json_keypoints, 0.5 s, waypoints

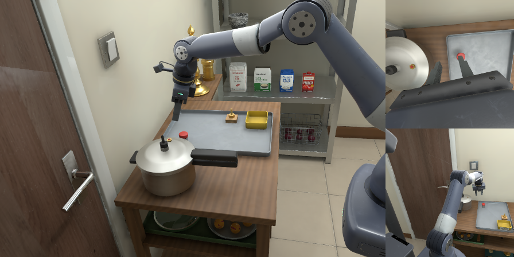R 718 18 1006, 30 7 -95, 46 -88 8, 42. Base. Camera 167 746 1486, 48 -71 -52, -86 -51 -10
{"arm": {"points": [681.8, 10.2, 1120.1, 703.1, 45.9, 1003.3, 732.0, -9.2, 1008.4]}, "base": [0.0, 0.0, 0.000]}

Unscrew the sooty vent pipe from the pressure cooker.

{"arm": {"points": [677.1, 79.2, 1165.6, 670.0, 104.6, 1044.5, 718.6, 65.8, 1049.6]}, "base": [0.1, -0.1, 0.000]}
